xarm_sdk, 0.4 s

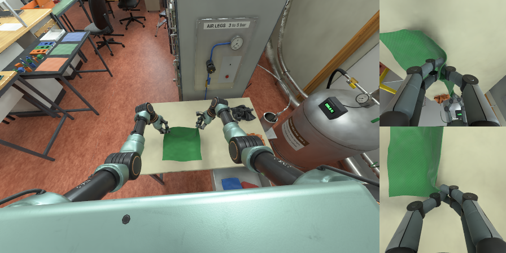R 586 -99 890, 0 43 -90, 100 0 0, 0, tips 0 -1 144, 12 3 147, -12 4 148. L 570 111 891, 0 -38 -92, 98 -19 8, 0, tips 0 1 144, 12 -5 148, -12 -1 146. Base. Head -4 58. Camera 124 -5 1640, 53 -4 -85, -7 -100 0
right.set_servo_cartesian([586.1, -99.2, 890.5, -180.0, -25.4, 90.3])
right.set_gripper_position(0)
right.move_thumb(0.0, -1.0, 144.1)
right.move_index(11.5, 2.8, 147.2)
right.move_middle(-11.5, 3.9, 147.5)
left.set_servo_cartesian([569.8, 111.0, 891.0, 175.0, 21.8, 76.9])
left.set_gripper_position(0)
left.move_thumb(0.0, 1.0, 144.4)
left.move_index(11.5, -5.2, 147.7)
left.move_middle(-11.5, -0.6, 146.2)
base.move(0.0, 0.0, 0.0)
head.move(-4.0, 58.0)

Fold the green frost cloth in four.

right.set_servo_cartesian([556.5, -98.0, 890.3, -185.4, -25.6, 92.6])
right.move_thumb(0.0, 20.9, 130.0)
right.move_index(11.5, -17.7, 135.4)
right.move_middle(-11.5, -17.0, 135.9)
left.set_servo_cartesian([550.2, 112.8, 889.6, 170.9, 20.8, 77.4])
left.move_thumb(0.0, -21.5, 129.8)
left.move_index(11.5, 16.3, 136.5)
left.move_middle(-11.5, 16.8, 136.0)
